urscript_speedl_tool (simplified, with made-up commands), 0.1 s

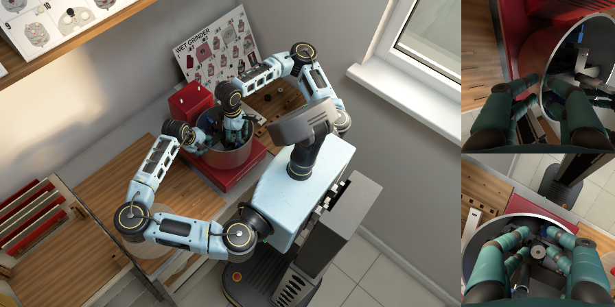R 40 1089 740, 18 98 -6, -28 0 -96, 24, tips 19 -20 131, 19 20 131, -19 21 131, -19 -21 131. L -88 1099 706, 32 89 33, 62 -46 63, 0, tips 19 8 131, 19 -6 130, -19 -7 130, -19 7 130. Base. Camera 1311, 1 85 52, 100 -1 0

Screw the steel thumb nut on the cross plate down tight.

right: speedl(in_tool([-0.003, 0.003, 0.000, -0.02, 0.00, 0.26]), a=5)
right: rq_move(221)
right: set_thumb([0.000, 0.017, 0.000])
right: set_index([0.000, -0.018, 0.000])
right: set_middle([0.000, -0.019, 0.000])
right: set_ring([0.000, 0.019, 0.000])
left: speedl(in_tool([0.000, 0.000, 0.000, 0.00, 0.00, 0.00]), a=5)
left: rq_move(255)
left: set_thumb([0.000, 0.000, 0.000])
left: set_index([0.000, 0.000, 0.000])
left: set_middle([0.000, 0.000, 0.000])
left: set_ring([0.000, 0.000, 0.000])
set_base([0.000, 0.000, 0.00])
